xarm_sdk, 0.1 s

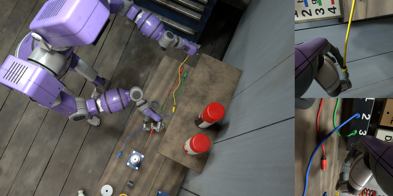R 522 -91 54, 27 -81 -51, 95 32 0, 13, tips 17 28 106, 18 67 108, 6 44 74, -10 40 66. L 544 473 46, 36 78 -52, -91 41 0, 2, tips 19 -33 107, 21 -55 109, 6 -45 62, -11 -43 56. Base. Camera 538 -286 1320, -9 26 -96, 90 43 3
right.set_servo_cartesian([521.9, -91.4, 54.0, -179.7, 59.0, 108.6])
right.set_gripper_position(113)
right.move_thumb(17.0, 27.6, 106.2)
right.move_index(17.5, 67.0, 107.6)
right.move_middle(6.2, 43.7, 73.9)
right.move_ring(-9.9, 40.0, 65.9)
left.set_servo_cartesian([544.1, 473.2, 45.8, -179.7, 58.9, -114.2])
left.set_gripper_position(19)
left.move_thumb(19.3, -33.1, 107.2)
left.move_index(20.6, -55.0, 108.8)
left.move_middle(6.0, -45.4, 62.3)
left.move_ring(-10.8, -43.3, 55.7)
base.move(0.0, 0.0, 0.0)

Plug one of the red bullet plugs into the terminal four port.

right.set_servo_cartesian([522.4, -91.4, 47.9, -179.6, 59.0, 108.7])
right.set_gripper_position(112)
right.move_thumb(17.0, 27.2, 106.2)
right.move_index(17.3, 67.5, 107.6)
right.move_middle(6.2, 43.8, 74.0)
right.move_ring(-9.8, 40.1, 65.5)
left.set_gripper_position(0)
left.move_thumb(20.3, -42.3, 102.0)
left.move_index(20.9, -42.2, 100.1)
left.move_middle(6.0, -45.1, 62.0)
left.move_ring(-10.7, -43.3, 55.8)
base.move(0.2, -0.1, 0.0)
